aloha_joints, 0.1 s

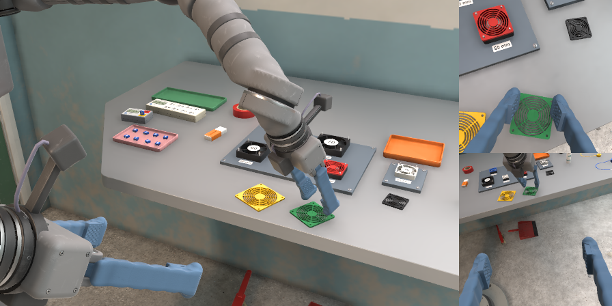R joints 37 65 -27 104 -92 79 -68, 546 -272 192, 31 75 -58, 93 -37 1, 124. L joints 96 6 -125 62 -120 83 84, 708 133 33, 31 35 -88, 74 -67 0, 44. Camera 747 -659 537, -22 86 -47, 97 24 -1
[1.683, 0.104, -2.182, 1.082, -2.092, 1.447, 1.469, 0.35, 0.651, 1.127, -0.463, 1.807, -1.606, 1.373, -1.192, 1.00]

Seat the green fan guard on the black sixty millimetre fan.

[1.659, 0.104, -2.183, 1.070, -2.103, 1.420, 1.468, 0.28, 0.651, 1.127, -0.463, 1.806, -1.606, 1.373, -1.192, 1.00]
